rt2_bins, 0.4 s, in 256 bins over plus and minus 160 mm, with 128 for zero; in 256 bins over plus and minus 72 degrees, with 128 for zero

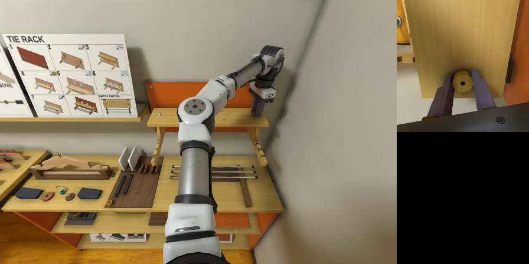R 833 -250 374, 1 -1 -100, 97 22 0, 27. Base. Head 0 39. Camera 256 0 732, 78 0 -63, 0 -100 0

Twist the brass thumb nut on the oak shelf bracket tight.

0 128 128 128 128 127 126 167 128 128 128 128 128
